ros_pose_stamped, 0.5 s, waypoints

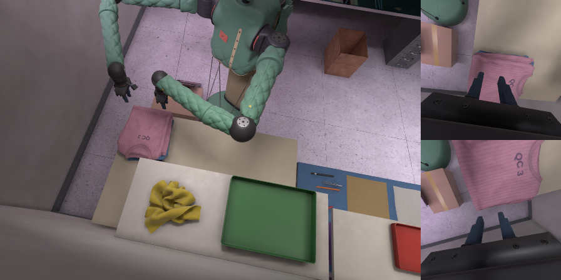R 767 -251 276, 10 7 -99, 85 52 12, 32. L 648 -57 276, 10 6 -99, 85 51 12, 32. Camera 1009 574 1434, -30 -23 -93, -67 74 4
right_pose: {position: {x: 0.7673, y: -0.2509, z: 0.2757}, orientation: {x: 0.489, y: 0.870, z: 0.054, w: 0.027}}
right_gripper: {position: 0.0325}
left_pose: {position: {x: 0.6483, y: -0.0570, z: 0.2765}, orientation: {x: 0.490, y: 0.870, z: 0.051, w: 0.029}}
left_gripper: {position: 0.0321}

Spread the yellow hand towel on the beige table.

right_pose: {position: {x: 0.7708, y: -0.2489, z: 0.2813}, orientation: {x: 0.489, y: 0.871, z: 0.045, w: 0.026}}
left_pose: {position: {x: 0.6519, y: -0.0542, z: 0.2833}, orientation: {x: 0.488, y: 0.871, z: 0.045, w: 0.024}}
